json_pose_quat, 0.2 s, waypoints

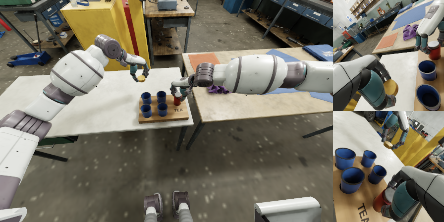R 642 -125 900, 0 -1 -100, 81 59 0, 39, tips 22 26 153, 30 89 154, 6 82 154. L 766 103 968, 0 1 -100, -65 76 0, 43, tips 21 -24 153, 30 -89 154, 6 -85 155. Base. Camera 179 -7 1444, 55 -5 -84, -9 -100 0
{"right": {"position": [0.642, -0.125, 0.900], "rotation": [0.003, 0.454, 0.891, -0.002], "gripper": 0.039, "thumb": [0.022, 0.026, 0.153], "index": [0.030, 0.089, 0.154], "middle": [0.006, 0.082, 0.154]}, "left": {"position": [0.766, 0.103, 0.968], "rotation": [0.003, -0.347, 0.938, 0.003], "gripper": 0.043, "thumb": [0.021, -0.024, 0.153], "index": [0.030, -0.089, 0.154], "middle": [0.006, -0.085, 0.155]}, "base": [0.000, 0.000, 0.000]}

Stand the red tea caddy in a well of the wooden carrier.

{"right": {"position": [0.642, -0.125, 0.892], "gripper": 0.024, "thumb": [0.023, 0.040, 0.150], "index": [0.030, 0.079, 0.152], "middle": [0.006, 0.077, 0.152]}, "left": {"gripper": 0.028, "thumb": [0.022, -0.041, 0.150], "index": [0.029, -0.079, 0.152], "middle": [0.006, -0.078, 0.153]}}
